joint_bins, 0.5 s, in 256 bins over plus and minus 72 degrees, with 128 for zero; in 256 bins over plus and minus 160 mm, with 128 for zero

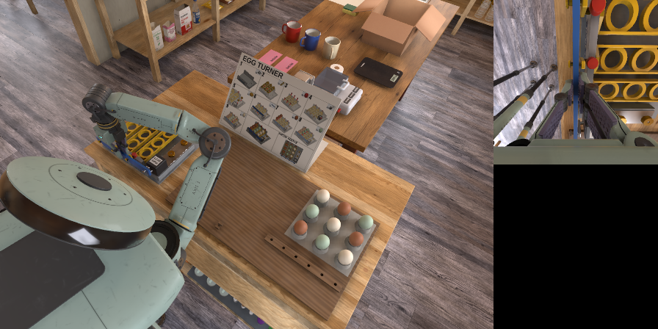R joints -15 115 -70 105 -60 101 25, 341 411 86, 0 0 -100, 98 21 0, 9. Torso joints 524. Base. Camera 144 -388 985, 44 41 -80, 73 -68 4

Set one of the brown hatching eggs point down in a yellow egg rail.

128 130 130 125 130 130 127 33 128 128 128 128
